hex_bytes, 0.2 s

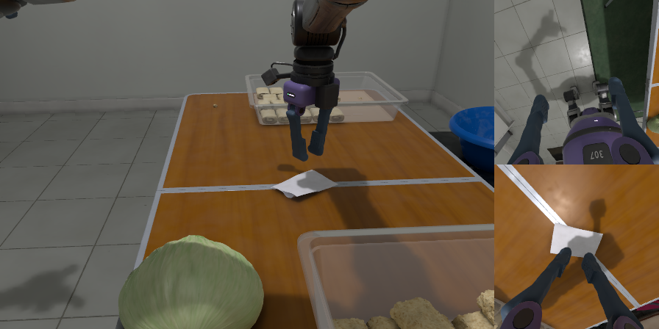R 101 296 669, 0 100 0, 81 0 59, 20. L -520 84 867, 0 100 0, 100 0 5, 100. Camera 370, -1 44 90, 100 2 0

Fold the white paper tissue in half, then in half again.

87B7E188D800800800A958007FF800800800800000
